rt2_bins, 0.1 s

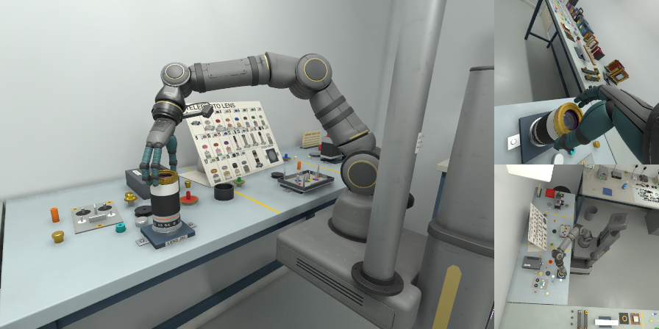R 291 414 141, 1 0 -100, -59 81 -1, 69, tips 13 -1 105, 20 80 105, 6 80 106. Base. Camera -223 624 314, 73 -63 -27, -65 -76 2

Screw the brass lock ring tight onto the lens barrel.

0 128 128 128 128 127 156 37 128 128 128 128 128 128 128 128 128 128 128 128
